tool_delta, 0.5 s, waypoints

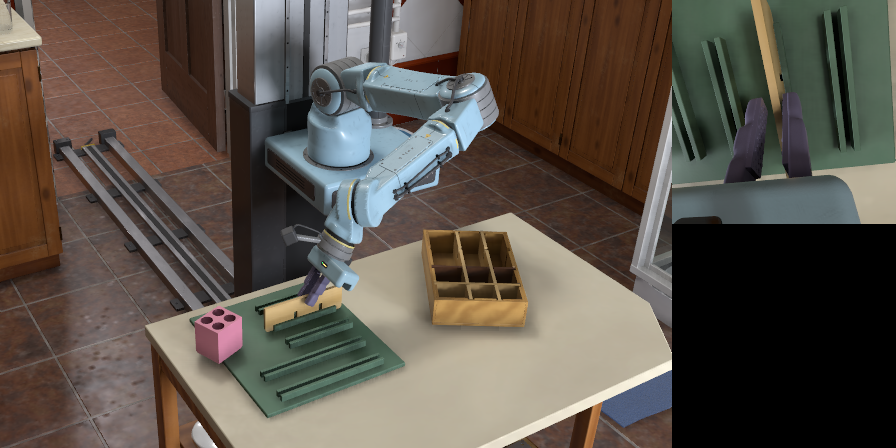R -22 970 1414, -48 83 -29, -53 -1 85, 15. Base. Camera 1029, 2 50 86, 100 -3 0

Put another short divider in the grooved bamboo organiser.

R500497508500500500485 B500500500
